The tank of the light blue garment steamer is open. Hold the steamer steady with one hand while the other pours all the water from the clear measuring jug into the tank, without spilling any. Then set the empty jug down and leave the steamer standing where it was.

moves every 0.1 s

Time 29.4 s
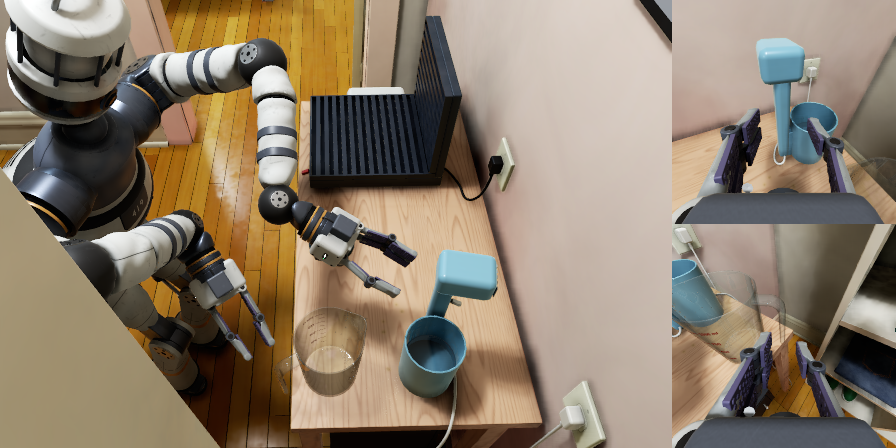C552 R466699338551555434419504441031e424623327 L527677360586533461458500409060e469633445

hold
hold
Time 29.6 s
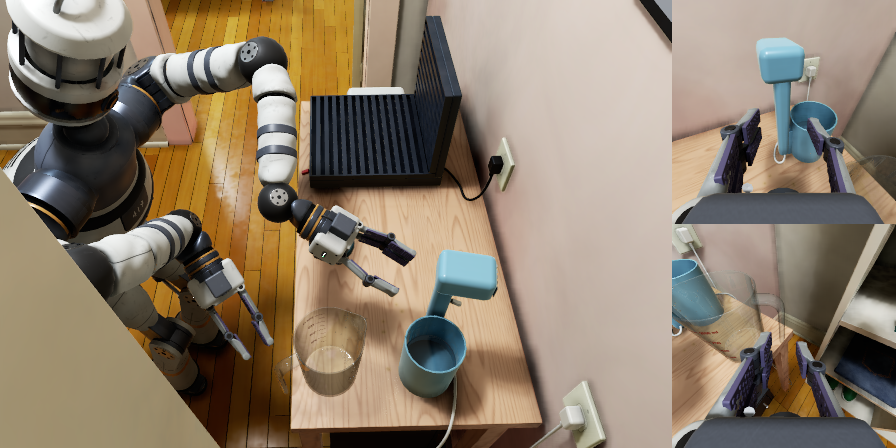C552 R465698339552555434420504440031e423624326 L526677360585534460458500409060e469633446

hold
hold
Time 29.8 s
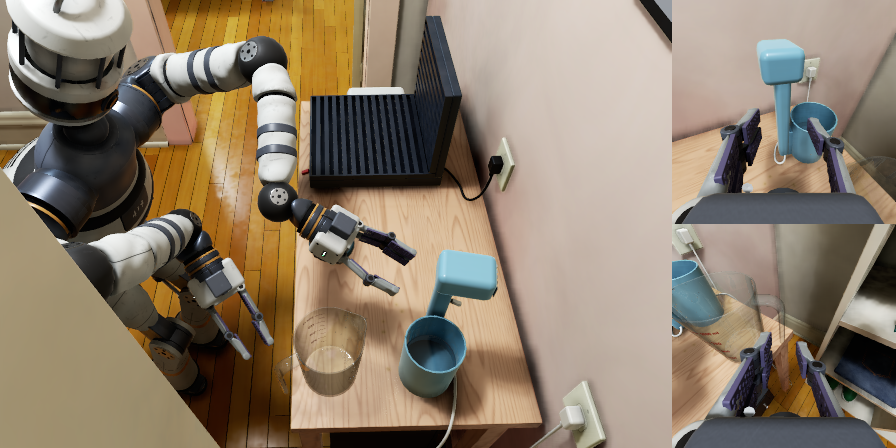C552 R465698339552555434420504441031e423624326 L526677361585534461458500409060e469633446

hold
R500500500
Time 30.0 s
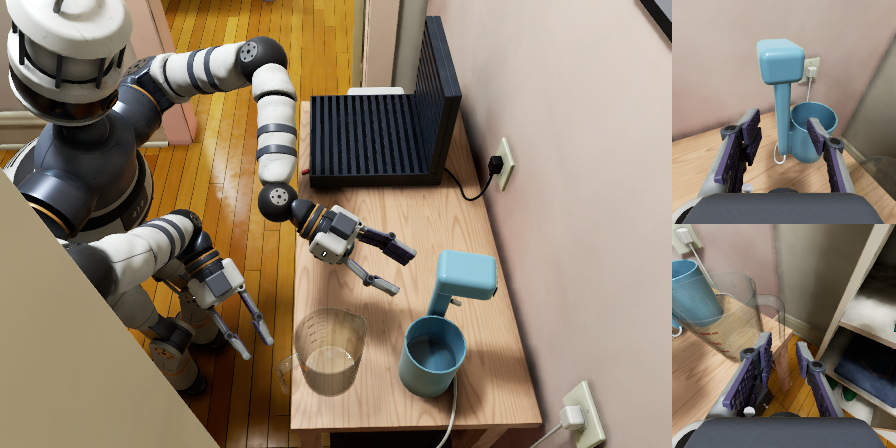C552 R465698339552555434420504441031e423624326 L526677361585534461458500409060e469633446

hold
hold
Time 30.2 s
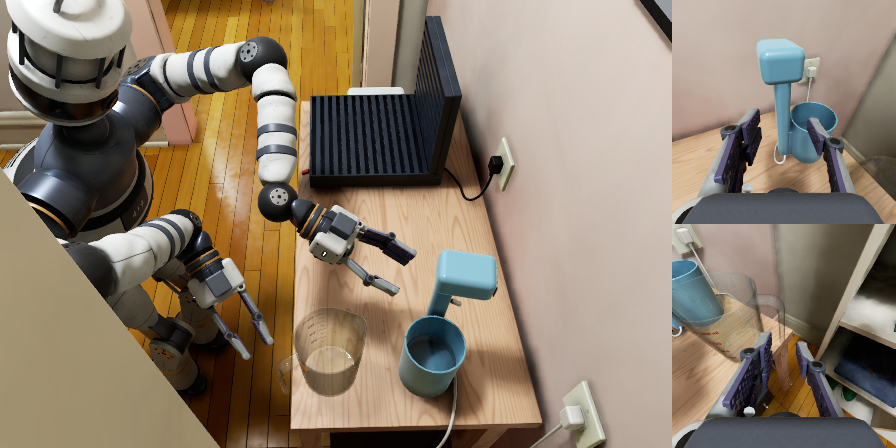C552 R465698339552555434420504441031e423624326 L526677361586534461458500409060e469633446

hold
hold
